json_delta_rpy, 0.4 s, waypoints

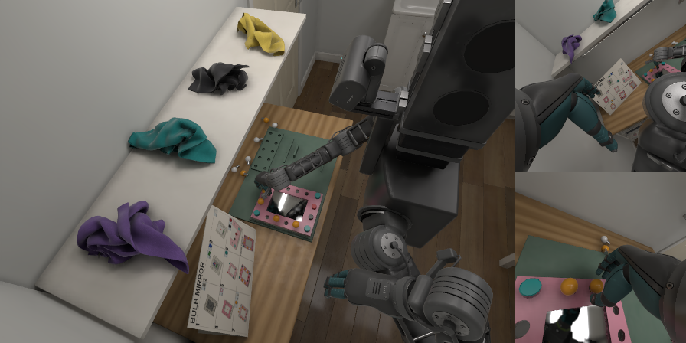R 486 -44 67, -2 1 -100, 87 -50 -3, 42, tips 15 18 124, 24 75 125, 6 75 126, -10 40 66. L 72 374 574, 0 0 -100, -100 0 0, 96, tips 15 12 123, 21 -106 124, 4 -106 125, -13 -107 122. Base. Camera 159 537 1250, 28 -47 -84, -93 -36 -11

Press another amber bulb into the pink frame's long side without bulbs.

{"right": {"position": {"x": 4.6, "y": -14.3, "z": 28.2}, "rotation": {"roll": -0.2, "pitch": -0.5, "yaw": -2.8}, "thumb": {"thumb_x": 0.0, "thumb_y": 0.3, "thumb_z": 0.0}, "index": {"index_x": -0.1, "index_y": 0.8, "index_z": 0.0}, "middle": {"middle_x": 0.0, "middle_y": 0.2, "middle_z": 0.1}, "ring": {"ring_x": 0.0, "ring_y": 0.0, "ring_z": 0.2}}}
